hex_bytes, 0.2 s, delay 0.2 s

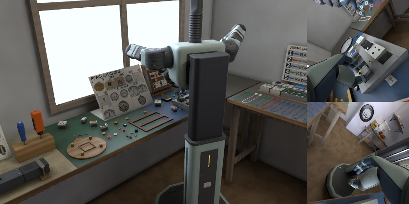R 442 687 1725, 1 100 0, 13 -1 -99, 24, tips 12 21 105, 20 58 105, 5 57 105, -8 34 55. L 172 724 1747, 2 100 1, -74 2 -67, 16, tips 12 -25 104, 20 -54 105, 5 -54 105, -8 -36 47. Base. Camera 800, -1 40 92, 100 2 0

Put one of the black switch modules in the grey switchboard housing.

800800800800800800B4E8008008008008008008008008008008008007F980082A80281D7FFFC4800800800800800800800800800800800800800800800
